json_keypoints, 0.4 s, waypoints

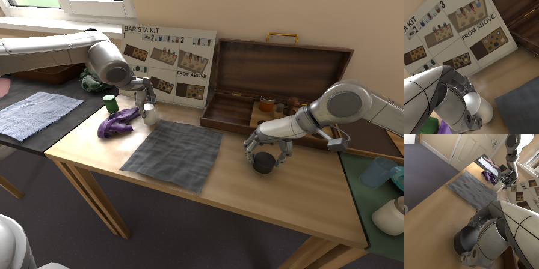R 507 -42 38, 1 0 -100, 7 100 0, 50, tips 13 16 134, 26 82 135, 7 83 135, -11 45 61. L 616 383 53, 0 0 -100, -99 -15 0, 41, tips 13 -18 134, 26 -76 135, 7 -75 135, -11 -44 64. Base. Head 17 41. Camera 135 26 431, 71 22 -66, 29 -96 0
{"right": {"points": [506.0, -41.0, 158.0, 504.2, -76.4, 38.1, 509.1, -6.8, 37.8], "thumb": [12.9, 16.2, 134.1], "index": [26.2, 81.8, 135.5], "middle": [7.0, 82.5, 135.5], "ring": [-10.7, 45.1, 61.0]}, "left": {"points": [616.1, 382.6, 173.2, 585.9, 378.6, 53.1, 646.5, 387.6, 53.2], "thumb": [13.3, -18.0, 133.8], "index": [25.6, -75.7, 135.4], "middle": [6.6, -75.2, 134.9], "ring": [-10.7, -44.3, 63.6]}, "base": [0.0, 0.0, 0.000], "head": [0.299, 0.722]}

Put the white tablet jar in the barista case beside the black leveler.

{"right": {"points": [506.3, -40.7, 169.5, 505.0, -68.9, 49.6, 508.9, -13.7, 49.4], "thumb": [14.9, 41.2, 130.1], "index": [24.6, 69.3, 133.5], "middle": [6.6, 70.0, 132.4], "ring": [-10.7, 47.1, 60.0]}, "left": {"points": [616.6, 383.0, 185.8, 593.7, 380.1, 65.8, 639.6, 386.9, 65.9], "thumb": [13.2, -35.0, 130.9], "index": [24.6, -65.7, 133.4], "middle": [6.6, -66.2, 132.9], "ring": [-10.7, -45.3, 60.6]}, "base": [-0.1, 0.0, 0.000]}
